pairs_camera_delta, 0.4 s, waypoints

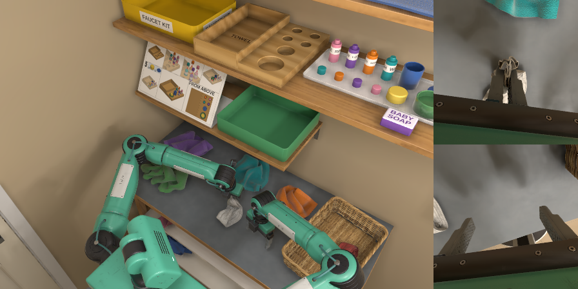R 162 360 1434, -2 73 68, 61 55 -57, 100. L 70 220 1574, 19 47 86, 88 31 -37, 7. Base. Camera 1362, -4 -70 -71

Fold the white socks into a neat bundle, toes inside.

R: position x=+0 y=+0 z=+0 rotation rx=+0.0 ry=+0.5 rz=+0.4 | L: position x=-7 y=+22 z=-9 rotation rx=+10.9 ry=+7.0 rz=-1.5 grip=-2 | base forward=+0 left=+0 turn_left=+0.1
